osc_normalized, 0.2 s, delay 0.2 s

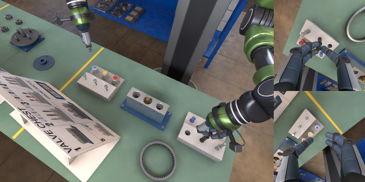R 484 -289 1034, -2 -3 -100, -64 -77 3, 32, tips 0 -25 145, 12 24 147, -12 24 147. L 552 250 970, -4 7 -100, 50 -86 -8, 4, tips 0 12 145, 12 -9 147, -12 -9 147. Base. Camera 832 112 1490, -48 -24 -84, -50 87 4

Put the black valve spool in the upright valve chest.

[0.000, 0.000, 0.000, 0.000, 0.000, 0.000, 0.49, 0.000, 0.000, 0.000, 0.000, 0.000, 0.000, 0.000, 0.000, 0.000, -0.012, -0.253, 0.130, 0.000, 0.000, 0.000, 0.99, 0.000, 0.000, 0.000, 0.000, 0.000, 0.000, 0.000, 0.000, 0.000, 0.000, 0.000, 0.000]
